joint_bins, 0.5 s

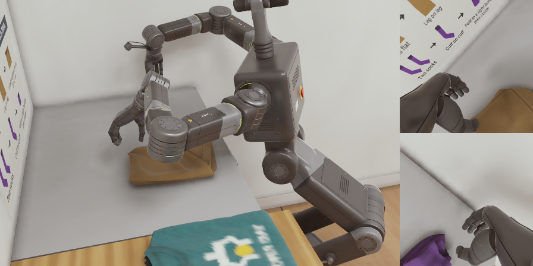R joints 113 39 -100 91 80 -96 108, 561 -224 907, -13 21 -97, 52 -82 -25, 34, tips 15 22 124, 21 72 125, 4 72 125, -13 73 121, -28 74 109. L joints 118 66 -97 133 66 -87 82, 443 258 932, 0 0 -100, -96 -27 0, 56, tips 15 -11 124, 21 -83 125, 4 -83 125, -13 -83 122, -28 -85 109. Torso joints 191. Base. Camera -231 1507 1746, 28 -82 -50, -95 -30 -5

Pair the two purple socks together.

131 130 128 151 114 137 109 118 129 125 128 128 131 128 128 131 128 128 131 128 128 131 128 128 128 128 128 128 128 128 149 128 128 128 128 128 128 128 128 128 128 128 128 128 128 128 128 128 128 128
